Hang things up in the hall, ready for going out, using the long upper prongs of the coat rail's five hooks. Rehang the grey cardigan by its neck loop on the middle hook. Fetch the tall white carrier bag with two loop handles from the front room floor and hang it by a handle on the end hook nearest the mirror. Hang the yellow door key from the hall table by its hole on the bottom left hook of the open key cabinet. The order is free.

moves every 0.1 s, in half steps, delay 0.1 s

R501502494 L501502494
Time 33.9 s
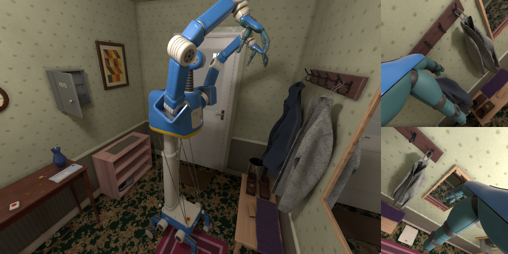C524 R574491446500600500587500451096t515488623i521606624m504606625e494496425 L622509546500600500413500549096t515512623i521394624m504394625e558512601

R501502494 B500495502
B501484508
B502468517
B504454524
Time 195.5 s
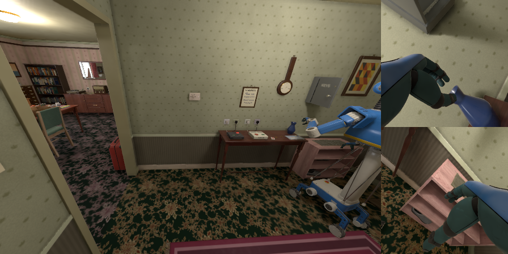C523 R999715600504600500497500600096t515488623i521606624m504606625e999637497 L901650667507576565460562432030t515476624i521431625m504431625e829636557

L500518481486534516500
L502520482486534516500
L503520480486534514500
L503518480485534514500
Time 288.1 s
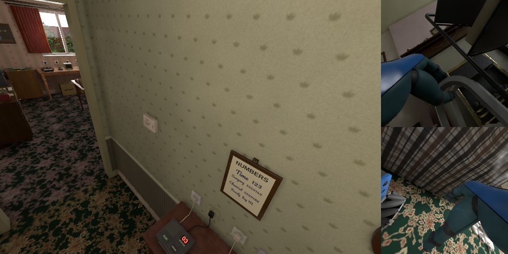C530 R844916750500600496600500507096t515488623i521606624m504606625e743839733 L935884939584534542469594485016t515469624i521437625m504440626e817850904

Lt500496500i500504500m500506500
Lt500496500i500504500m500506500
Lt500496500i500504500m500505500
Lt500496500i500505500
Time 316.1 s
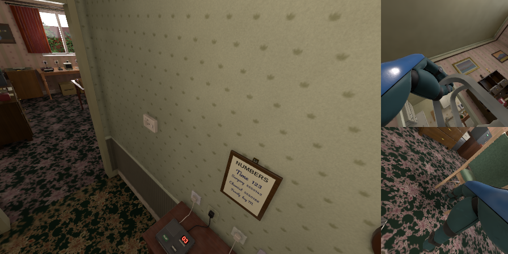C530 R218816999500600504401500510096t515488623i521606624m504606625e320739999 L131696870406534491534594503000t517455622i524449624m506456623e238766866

B579505549
B578504549
B576504547
B575504546
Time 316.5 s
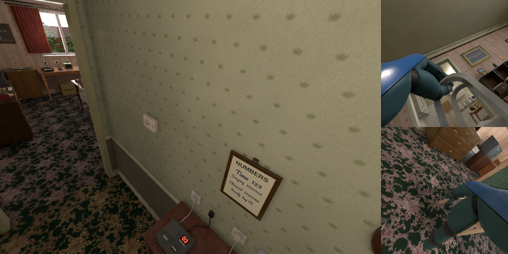C530 R176816992500600504400500496096t515488623i521606624m504606625e277739999 L110697844409534478533594508000t517455622i524449624m506456623e216766855

B575504546
B572504546
B570504544
B569503543
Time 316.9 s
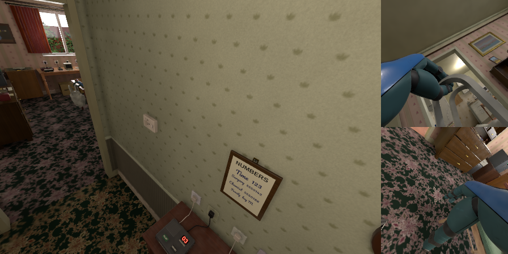C530 R139816973499600504402500482096t515488623i521606624m504606625e237739999 L093697817412534466532594513000t517455622i524449624m506456623e197766843

B567503541
B564503540
Lt504478489 B562503539
B560503537
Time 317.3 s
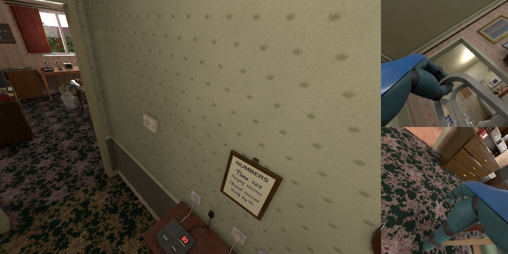C530 R107816951499600504404500470096t515488623i521606624m504606625e202739989 L081696791417534456530594516000t517455622i524449624m506456623e181766829

B558503536
B554502534
B551502532
Lt505478489i496514494 B549502530
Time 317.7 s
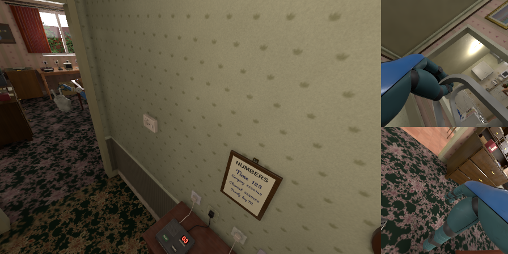C530 R083816929498600504408500461096t515488623i521606624m504606625e173739977 L074697767422534447528594520000t517455622i524449624m506456623e169766816

B546502529
B542501527
Li496514493 B539501524
B536501522
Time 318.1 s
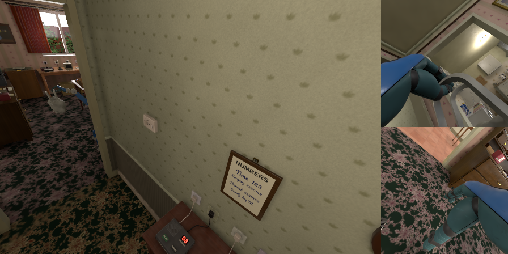C530 R065816910498600504412500453096t515488623i521606624m504606625e151739966 L070697748427534441526594522000t517456622i523449625m506457622e161766804

B533501520
B529501518
Li500516492 B525501516
B521501514
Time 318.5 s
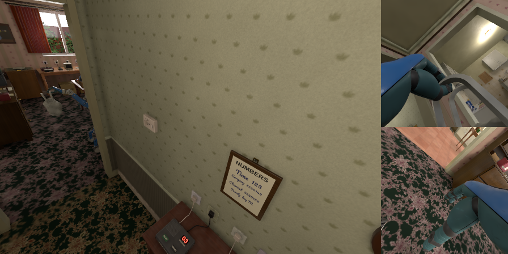C530 R053816895498600503415500448096t515488623i521606624m504606625e135739956 L068697734431534437525594523000t517456622i519447625m506457622e155766795

B518500512
B515500509
B511500506
B506500504
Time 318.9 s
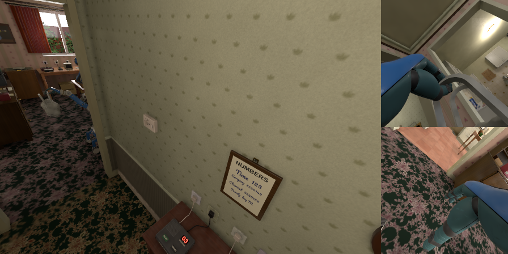C530 R047816886498600503417500445096t515488623i521606624m504606625e127739950 L068697726433534434524594524000t517456622i520448625m506457622e152766790

B503500502
hold
hold
hold
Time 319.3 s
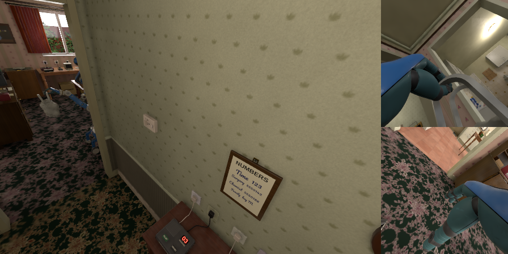C530 R046816885498600503417500444096t515488623i521606624m504606625e125739949 L067696724434534434524594524000t517456622i520448625m506457622e152766789

hold
B501500501
B503500502
B507500505
